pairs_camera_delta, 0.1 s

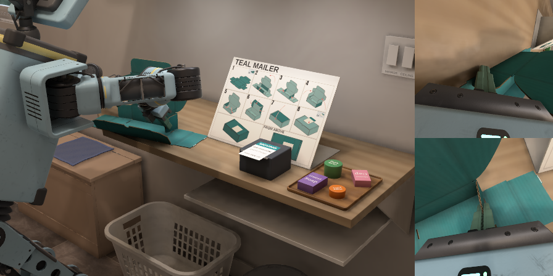R -145 -47 1956, 42 57 71, 73 25 -64, 2. L -315 -100 2119, 65 76 2, 40 -33 -85, 0. Base. Camera 738, -2 -92 -38

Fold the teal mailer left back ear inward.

R: position x=+1 y=+9 z=+3 rotation rx=-1.4 ry=-0.3 rz=+1.1 grip=-2 | L: position x=+6 y=+4 z=-10 rotation rx=+4.2 ry=-2.0 rz=+0.8 grip=+1 | base forward=+0 left=+0 turn_left=+0.0
